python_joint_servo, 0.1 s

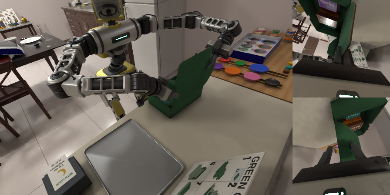R joints 85 37 -85 82 -53 60 -53, 509 -40 186, -4 77 -64, -100 2 9, 59. L joints 90 48 -88 66 -42 82 -73, 530 198 216, -7 -76 -64, 100 -2 -9, 3. Torso joints 361. Base. Camera 864 -435 604, -62 45 -64, 65 75 -10
right.servo_j([1.486, 0.653, -1.490, 1.434, -0.919, 1.053, -0.925])
right.gripper.move(0.059)
left.servo_j([1.579, 0.830, -1.532, 1.149, -0.726, 1.429, -1.276])
left.gripper.move(0.003)
torso.move(0.361)
base.move(0.000, 0.000, 0.000)

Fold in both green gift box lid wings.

right.servo_j([1.489, 0.566, -1.492, 1.374, -0.932, 1.033, -0.901])
right.gripper.move(0.060)
left.servo_j([1.578, 0.835, -1.532, 1.160, -0.728, 1.414, -1.268])
left.gripper.move(0.000)
